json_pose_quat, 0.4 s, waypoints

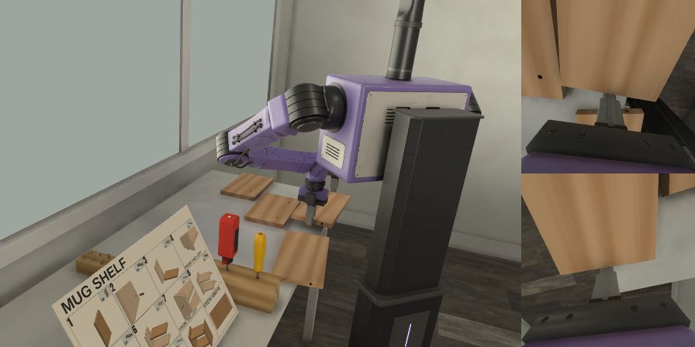R 549 -183 808, 2 -2 -100, 72 70 0, 0. L 331 40 803, -2 2 -100, -71 -70 0, 0. Base. Camera -857 740 1458, 87 -36 -34, -36 -93 7
{"right": {"position": [0.549, -0.183, 0.808], "rotation": [0.011, 0.389, 0.921, -0.005], "gripper": 0.000}, "left": {"position": [0.331, 0.040, 0.803], "rotation": [0.008, -0.923, 0.385, 0.013], "gripper": 0.000}, "base": [0.000, 0.000, 0.000]}

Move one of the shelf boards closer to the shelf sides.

{"right": {"position": [0.542, -0.176, 0.776], "rotation": [0.000, 0.348, 0.938, 0.000]}, "left": {"position": [0.319, 0.015, 0.776], "rotation": [0.002, -0.938, 0.346, -0.002]}}
